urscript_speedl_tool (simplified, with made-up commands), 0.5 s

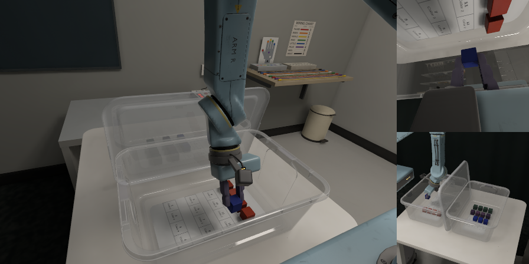R 86 343 318, 15 93 -33, 91 0 42, 25. Base. Camera 441, 3 49 87, 100 -6 0

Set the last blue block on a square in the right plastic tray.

speedl(in_tool([-0.006, 0.006, -0.230, 0.00, 0.00, 0.00]), a=5)
rq_move(255)
set_base([0.000, 0.000, 0.000])
